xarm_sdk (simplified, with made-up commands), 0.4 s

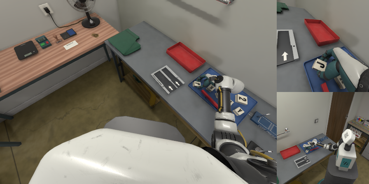R 532 -356 24, 1 34 -94, 100 -4 0, 37, tips 15 21 125, 24 73 125, 6 73 126, -10 40 66, -21 40 60. Base. Head 10 62. Camera 68 7 683, 44 8 -90, 17 -98 -1
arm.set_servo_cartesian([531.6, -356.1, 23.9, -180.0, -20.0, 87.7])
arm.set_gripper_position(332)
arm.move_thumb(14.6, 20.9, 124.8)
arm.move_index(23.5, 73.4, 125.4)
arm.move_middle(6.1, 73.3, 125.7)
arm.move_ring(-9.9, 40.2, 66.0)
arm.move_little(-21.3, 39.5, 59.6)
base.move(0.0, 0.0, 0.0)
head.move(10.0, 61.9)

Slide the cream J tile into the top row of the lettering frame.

arm.set_servo_cartesian([531.8, -356.1, 41.2, -180.0, -20.0, 87.7])
arm.set_gripper_position(168)
arm.move_thumb(17.1, 47.8, 116.2)
arm.move_index(22.5, 60.8, 122.2)
arm.move_middle(6.1, 61.0, 121.3)
arm.move_ring(-9.9, 40.2, 61.9)
arm.move_little(-20.4, 39.5, 56.1)
base.move(0.0, -0.1, 0.0)
